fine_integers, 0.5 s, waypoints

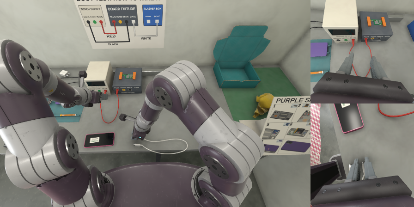R 316 86 29, 4 36 -93, 100 -8 1, 17. L 481 246 151, 62 -16 -77, -26 -97 -1, 50. Base. Head -3 54. Camera 15 -2 719, 58 -3 -81, -5 -100 0
31575,8632,2936,-21135,-19448,-4019,1725,48067,24634,15105,28497,-3829,10373,4969,0,0,0,-498,9492

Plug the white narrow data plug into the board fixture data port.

31569,8603,1413,-21138,-19446,-4032,1725,48053,24636,15113,28501,-3832,10385,4969,-4,17,0,-477,9487
